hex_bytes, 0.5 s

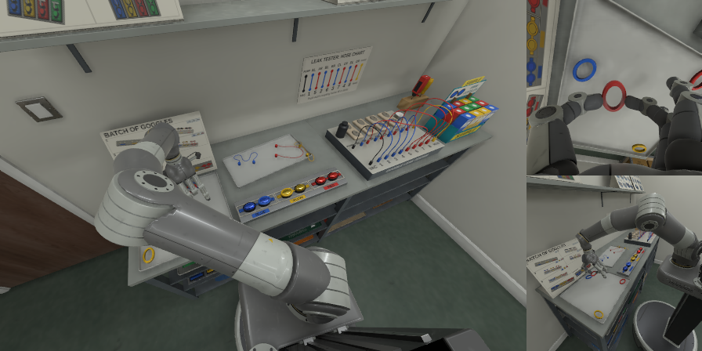R -327 695 481, 5 100 -5, 68 -7 -73, 33, tips 0 -30 158, 30 95 176, 0 27 160, -30 95 176. Base. Camera 1593, 0 78 62, 100 0 0

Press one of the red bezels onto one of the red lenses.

C77B467467F57F78C3E0A800800800800800800800800800800800800800800800
